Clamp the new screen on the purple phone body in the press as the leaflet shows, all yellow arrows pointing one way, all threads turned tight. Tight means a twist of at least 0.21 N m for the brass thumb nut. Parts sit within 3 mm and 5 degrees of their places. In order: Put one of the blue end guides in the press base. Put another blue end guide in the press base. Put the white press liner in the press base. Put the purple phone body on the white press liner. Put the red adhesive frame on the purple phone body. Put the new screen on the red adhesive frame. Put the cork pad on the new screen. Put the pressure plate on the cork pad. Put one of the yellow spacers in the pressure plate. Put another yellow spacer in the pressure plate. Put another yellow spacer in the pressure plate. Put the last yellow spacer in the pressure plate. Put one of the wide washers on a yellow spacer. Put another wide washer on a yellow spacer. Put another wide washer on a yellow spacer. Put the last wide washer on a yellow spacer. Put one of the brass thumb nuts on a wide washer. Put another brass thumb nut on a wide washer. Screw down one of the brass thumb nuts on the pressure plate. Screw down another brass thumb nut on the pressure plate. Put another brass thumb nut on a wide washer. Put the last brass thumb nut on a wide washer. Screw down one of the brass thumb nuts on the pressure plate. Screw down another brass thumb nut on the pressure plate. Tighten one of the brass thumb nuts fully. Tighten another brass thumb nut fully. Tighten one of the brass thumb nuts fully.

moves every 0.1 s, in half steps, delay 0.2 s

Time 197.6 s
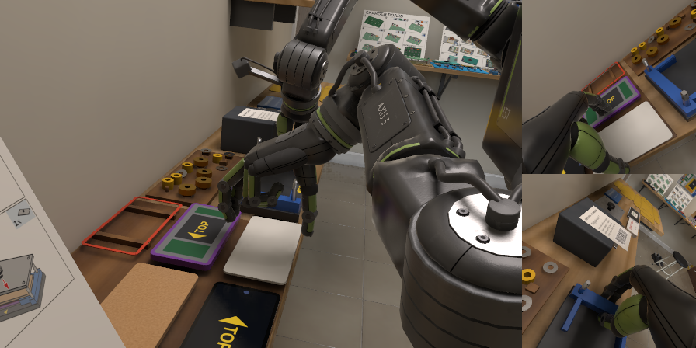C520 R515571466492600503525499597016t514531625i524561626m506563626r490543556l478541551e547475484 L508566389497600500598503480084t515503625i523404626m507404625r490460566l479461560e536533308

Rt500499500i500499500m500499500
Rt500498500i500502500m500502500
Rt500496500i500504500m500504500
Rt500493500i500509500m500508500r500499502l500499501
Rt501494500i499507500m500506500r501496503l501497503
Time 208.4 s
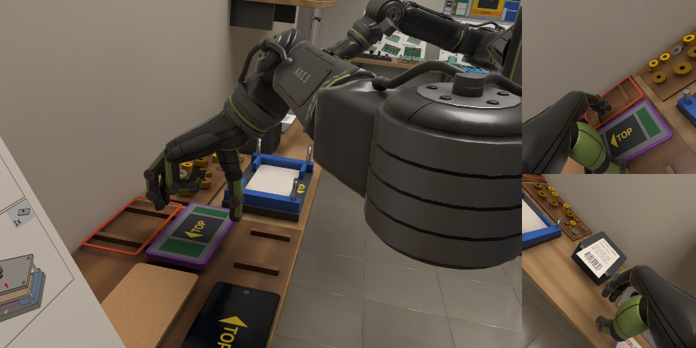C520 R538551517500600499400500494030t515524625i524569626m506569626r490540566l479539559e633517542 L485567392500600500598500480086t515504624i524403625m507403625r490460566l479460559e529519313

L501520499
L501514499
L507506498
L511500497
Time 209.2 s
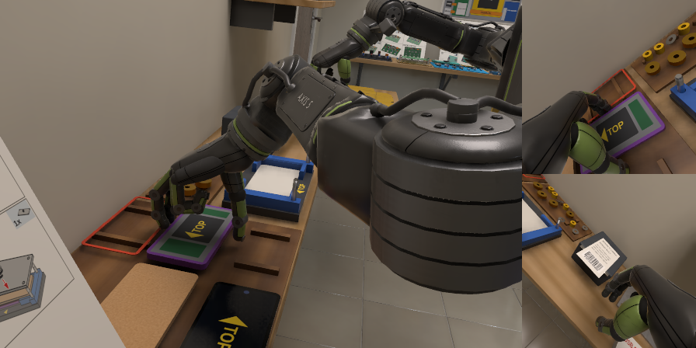C520 R538551517500600499400500494030t515524625i524569626m506569626r490540566l479539559e633517542 L487573392500600500598500479086t515504624i524403625m507403625r490460566l479460559e530523313

L503506497
L501506499
hold
hold
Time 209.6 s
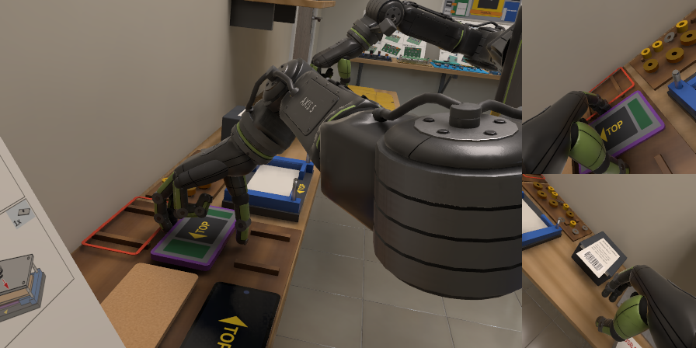C520 R538551517500600499400500494030t515524625i524569626m506569626r490540566l479539559e633517542 L487574392500600500598500479086t515504624i524403625m507403625r490460566l479460559e530523312

Lt500494500i500506500m500506500
Lt500488500i500512500m500512500
Lt500489500i500512500m500512500
Lt500497500i500501500m500501500
Lt500492501i499500501m499500500r500499498l500500498
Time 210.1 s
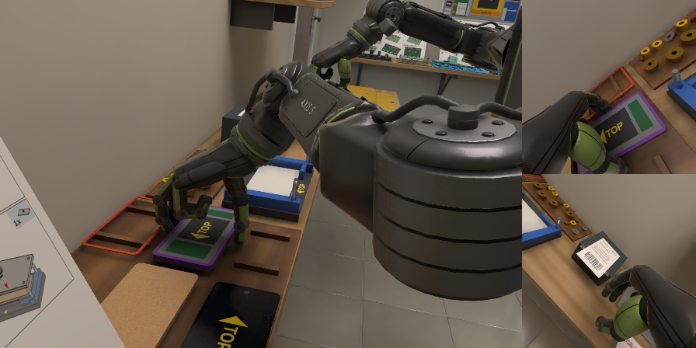C520 R538551517500600499400500494030t515524625i524569626m506569626r490540566l479539559e633517542 L487574392501600500598499479073t515498624i524410625m507410625r490460566l479460559e530523312

Lt501487501i499502501m499502500r500500497
Lt501489501m500504500r500500497l501500497
Li500507500m500507499r500500497
Lr500500497l501499498
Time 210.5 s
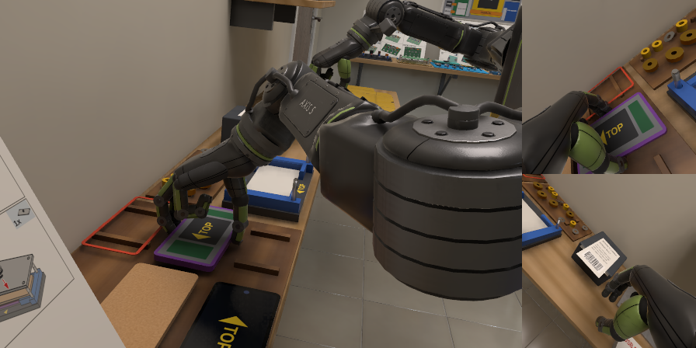C520 R538551517500600499400500494030t515524625i524569626m506569626r490540566l479539559e633517542 L487574392500600500598500479073t515496625i524409626m506409625r490460564l478460558e530523312

Lt500490500r500500497l500499498
Li500505500m500505500r500500497l500500498
L501496499l500500498
L503480497r500499497l500499498
L503456500
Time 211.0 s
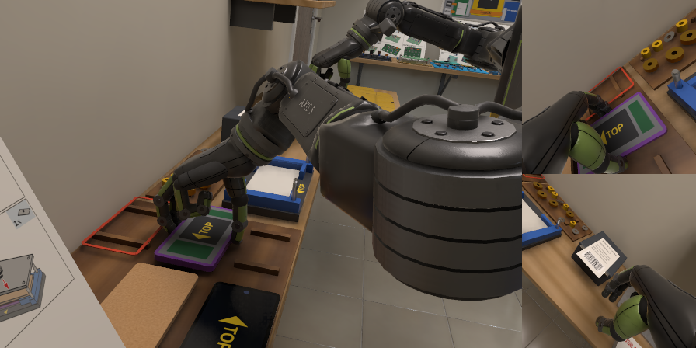C520 R538551517500600499400500494030t515524625i524569626m506569626r490540566l479539559e633517542 L487574392501600500598499479072t515497625i524410626m506410625r490460560l479460554e530523312

L506428508
L513412524r499499499l500499498e482458519
L526434556e467468549
L541470587e455484584
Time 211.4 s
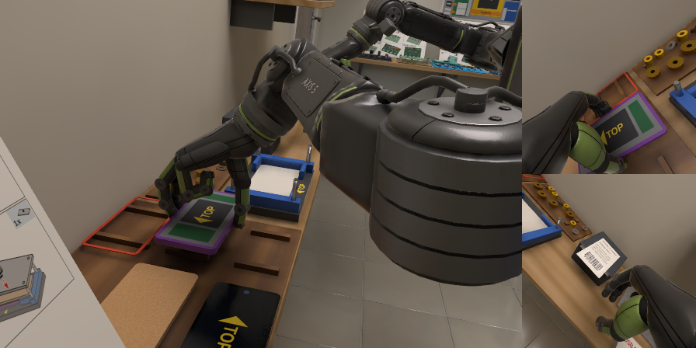C520 R538551517500600499400500494030t515524625i524569626m506569626r490540566l479539559e633517542 L488566393500600500598500479072t515496625i524410625m506409625r490459557l478459552e529520313

L548492603r500498499e453496600
L550498604e459496608
L548500603500498500500
L550500601
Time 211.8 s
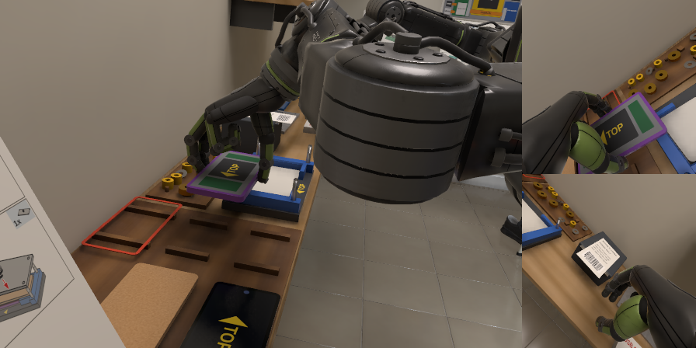C520 R538551517500600499400500494030t515524625i524569626m506569626r490540566l479539559e633517542 L495557410500600500598500479072t515496625i524410625m506409625r490458556l478458551e521515328

L550500601
L547508595
L534532569
L519550535e505524544
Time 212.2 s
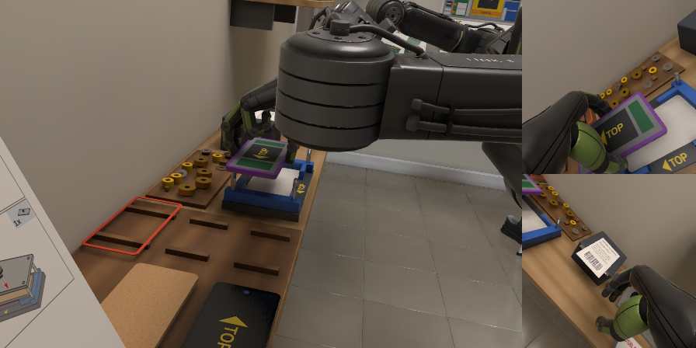C520 R538551517500600499400500494030t515524625i524569626m506569626r490540566l479539559e632518542 L505558432500600499598500480072t515496625i524410625m506409625r490457556l478458551e516516353

L509538511e503514517
L503512500
hold
hold
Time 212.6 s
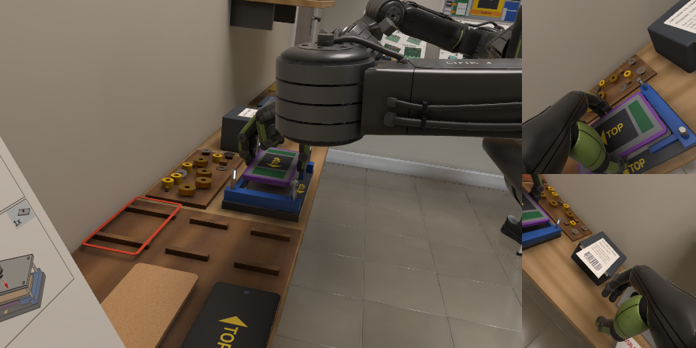C520 R538551517500600499400500494030t515524625i524569626m506569626r490540566l479539559e632517542 L510566443500600499598499480072t515496625i524410625m506409625r490457556l478458551e516520364

L501504499497498503500
L500514500494496503500
L503516500
L501514499
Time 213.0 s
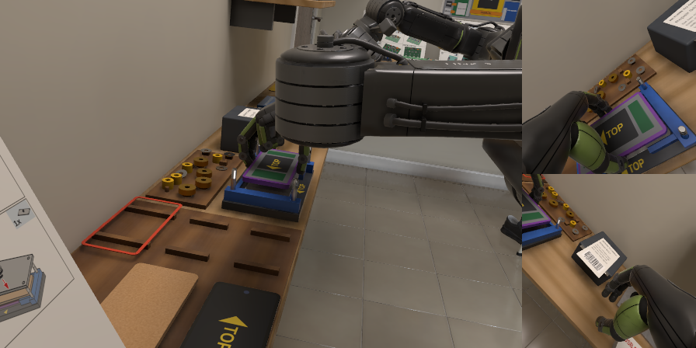C520 R538551517500600499400500494030t515524625i524569626m506569626r490540566l479539559e633517542 L510567443500600499598500481072t515496625i524410625m506409625r490457556l478458551e516520364

L501514499
L500514497
L501508499
hold
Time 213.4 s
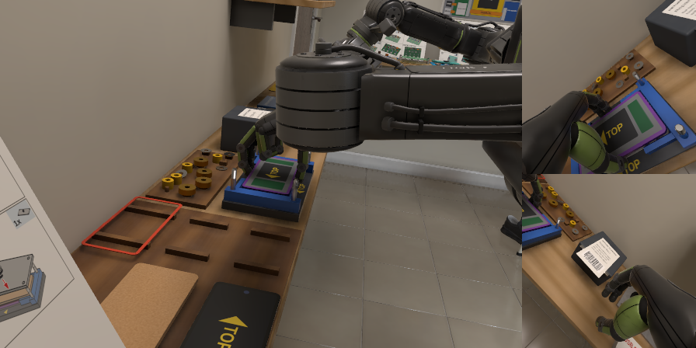C520 R538551517500600499400500494030t515524625i524569626m506569626r490540566l479539559e633517542 L510571443499600497598500482072t515496625i524410625m506409625r490457556l478458551e516522365

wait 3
L503498497t500495500i500503500m500503500
Lt499500500i500501500m500501500
Lt500502500i500498500m500498500
Lt500504500i500495500m500495500
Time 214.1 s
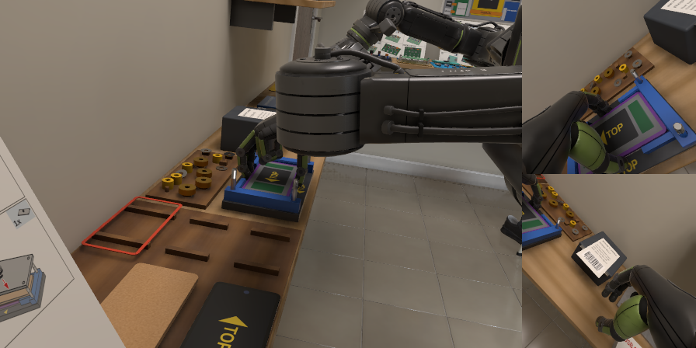C520 R538551517500600499400500494030t515524625i524569626m506569626r490540566l479539559e633517542 L510572443499600497598500482072t515497625i524410625m506409625r490457556l478458551e517523365

hold
Lr500501501l500500501
Lt500501500r500502504l500502504
Lt500501500i500499500m500499500r500501503l500501503
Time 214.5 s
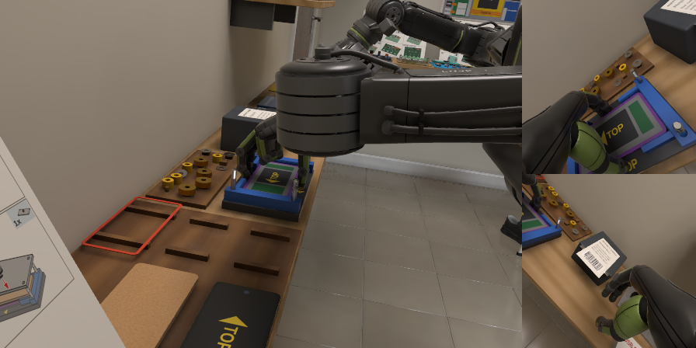C520 R538551517500600499400500494030t515524625i524569626m506569626r490540566l479539559e633517542 L510572443499600497598500482080t515501625i524405625m506405625r490457556l478458551e517523365

Lr500502506l500501504
Lr500501504
Lr500500504l501502504
Lr500500503
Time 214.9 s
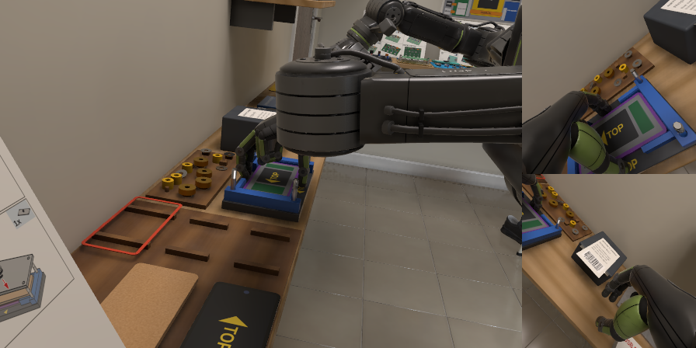C520 R538551517500600499400500494030t515524625i524569626m506569626r490540566l479539559e633517542 L510572443499600497598500482083t515502625i524404625m506404625r490459560l478459554e517523365

Ll501501503
L497484492t500489500i500512500m500512500r500501502
L487460482
L468456458t500490500i500511500m500512500r500500501l500500501
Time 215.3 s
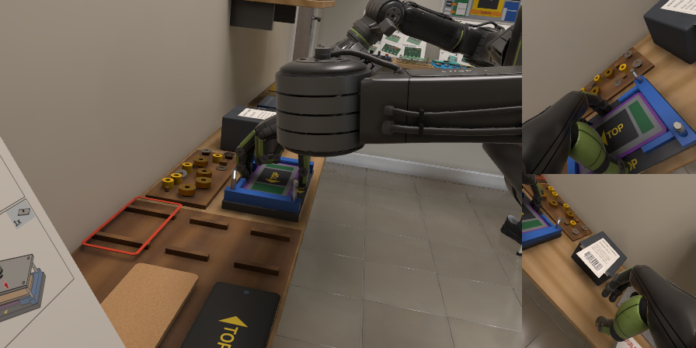C520 R538551517500600499400500494030t515524625i524569626m506569626r490540566l479539559e633517542 L510572443499600497598500482083t515502625i524404625m506404625r490459565l479461558e517523365

L445474430501500499500t500490500i500512500m500512500e497480425
L432490412t500490500i500512500m500512500e503488402
L426494406503502500500t500491500i500512500m500512500e511494399
L426494406t500491500i500513500m500512500e517496405
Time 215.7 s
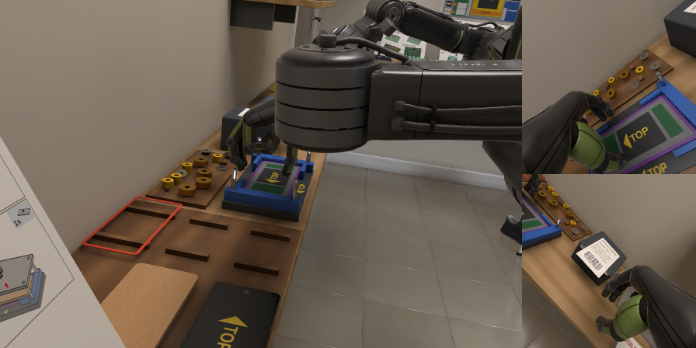C520 R538551517500600499400500494030t515524625i524569626m506569626r490540566l479539559e633517542 L503566434500600497598500482056t515490625i524419626m506419625r490460566l479461560e516519355

L428494408t500490500i500508500m500511500e521494412
L429494409t500489500i499506500m500506500e524494420
L428492408503500500500t501498499i499503499m500502499e529496425
L436500416t501494499i499506499m500504499r500500499l500500499e527502437
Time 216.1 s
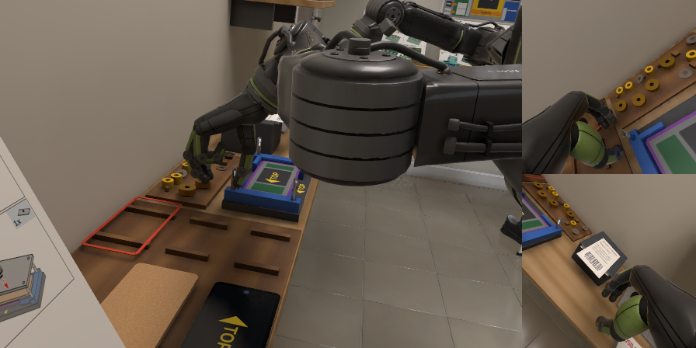C520 R538551517500600499400500494030t515524625i524569626m506569626r490540566l479539559e633517542 L487565415500600498598500481029t515478625i524434626m506434626r490460566l479461560e519518334

L448512433t500498500i500501500m500501500r499500500l501500500e521506459
L468514458t500493499i500502500m500503500r500500499l500500499e512502476
L488506480t500498500i501498500m500499500r500500501l500500501e505498489
Lt500499500m500499500e501504499
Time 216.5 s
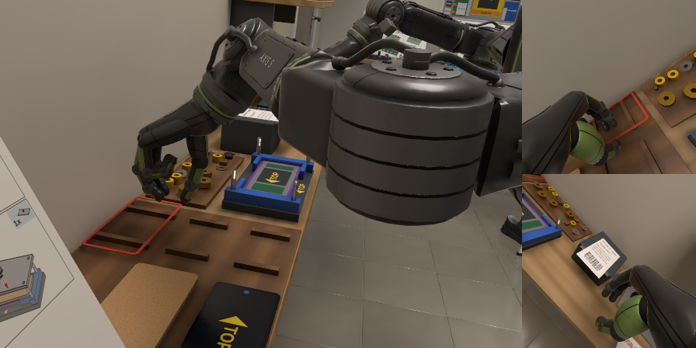C520 R538551517500600499400500494030t515524625i524569626m506569626r490540566l479539559e633517542 L473566397501600499598499481017t515471624i523439625m506439625r490460566l479461559e524518321

Li500499500
hold
Ll501500500
L501498499
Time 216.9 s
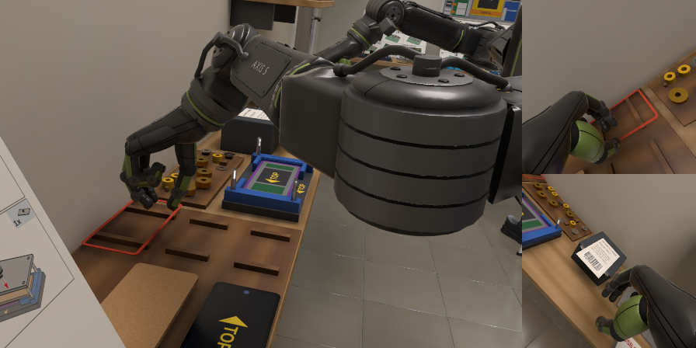C520 R538551517500600499400500494030t515524625i524569626m506569626r490540566l479539559e633517542 L472566395500600499598500481016t515469624i524438625m506438625r490460566l478461560e525518320

L501508499
L501528499
L501540499
L501538499
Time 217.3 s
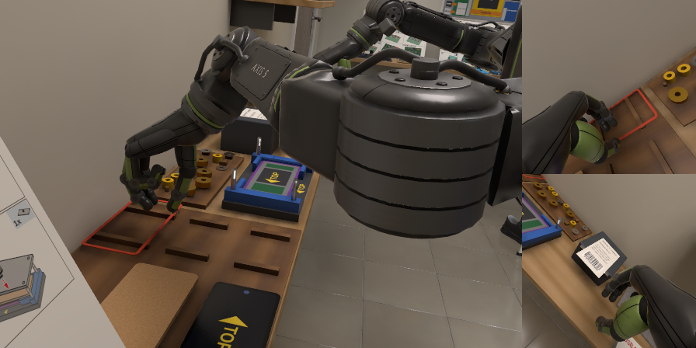C520 R538551517500600499400500494030t515524625i524569626m506569626r490540566l479539559e633517542 L472568395500600499598500481016t515469624i523438625m506438625r490460567l479461560e525518320

L503526497
L503510497
hold
hold
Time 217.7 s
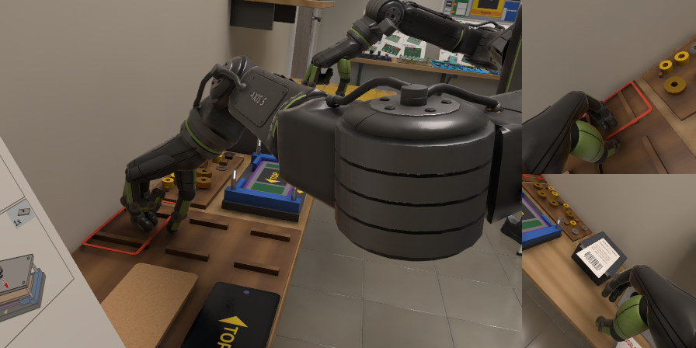C520 R538551517500600499400500494030t515524625i524569626m506569626r490540566l479539559e633517542 L472575395500600499598499481016t515469624i523438625m506438625r490460567l479461560e525522320

Lt500496500i500504500m500505500
hold
Lt500495500i500504500m500505500
Lt500496500i500504500m500505500
Lt500496500i500504500m500505500
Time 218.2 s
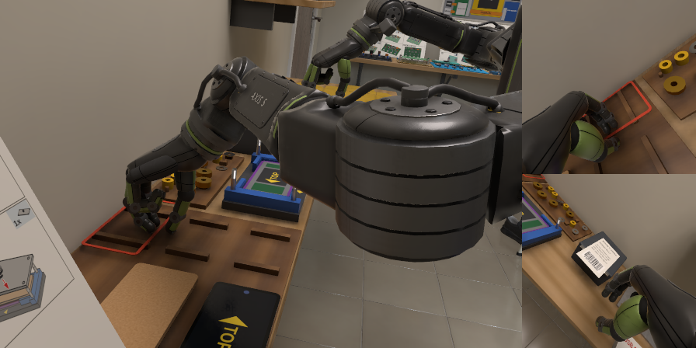C520 R538551517500600499400500494030t515524625i524569626m506569626r490540566l479539559e633517542 L472575395500600499598500481009t515466624i523441625m506442625r490460567l479461560e525522320

Lt500496500i500504500m500505500
Lt500495500i500505500m500504500
Lt500498500i500501500m500501500
Lt500498499r500500499l500500499
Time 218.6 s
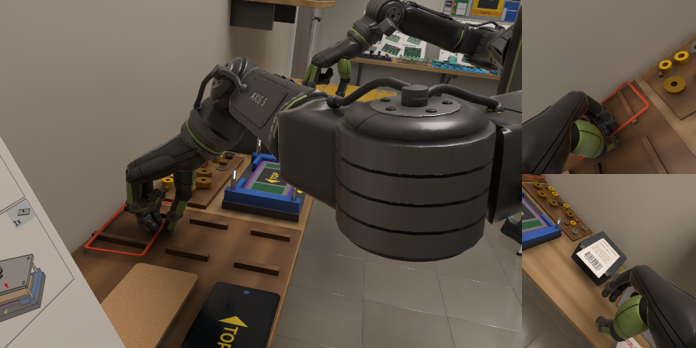C520 R538551517500600499400500494030t515524625i524569626m506569626r490540566l479539559e633517542 L472575395500600499598500481002t515463625i524445625m507447626r490460567l479461560e525522320

Lr500500498
L501500499l500500498
hold
hold
L503480497
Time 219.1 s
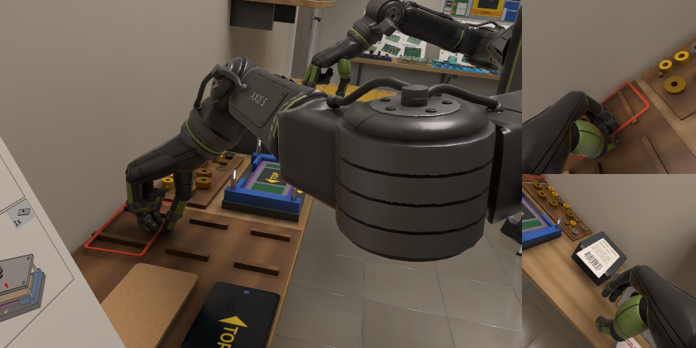C520 R538551517500600499400500494030t515524625i524569626m506569626r490540566l479539559e633517542 L472575395500600499598500481002t515463625i524445626m507447626r490460565l479461559e525522320

L506458497
L517434500e500466492
L531422505e497456497
L548436525e492466511
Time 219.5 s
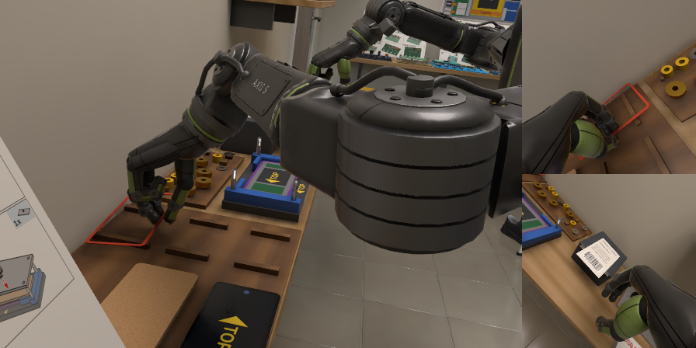C520 R538551517500600499400500494030t515524625i524569626m506569626r490540566l479539559e633517542 L473570395500600499598500481002t515463625i524445626m507447626r490460565l479461558e525521320

L563462547e485484527
L569482561
L570496565
L572500567
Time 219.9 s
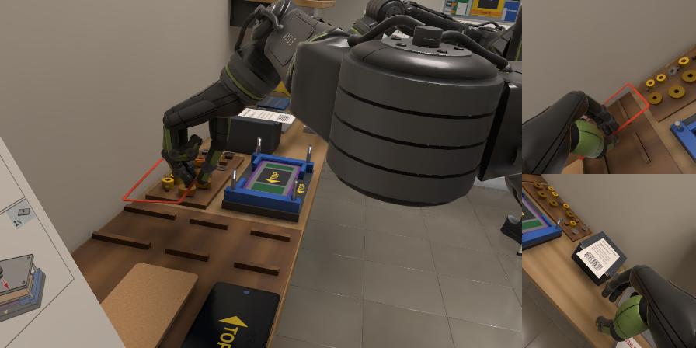C520 R538551517500600499400500494030t515524625i524569626m506569626r490540566l479539559e633517542 L484558403500600500598500481002t515463625i524445626m507447626r490460565l479461558e524514322

L572500564
L572500564501500501500
L570500565e481496577
L570500565
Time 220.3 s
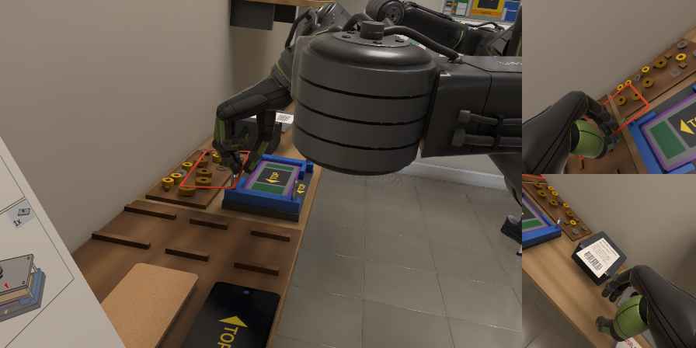C520 R538551517500600499400500494030t515524625i524569626m506569626r490540566l479539559e633517542 L499558417500600500598500481002t515463625i524445626m507447626r490460565l479461558e519515334

L570498565
L570502565499502501500e494500592
L562510563e499482588
L532532545e502488561
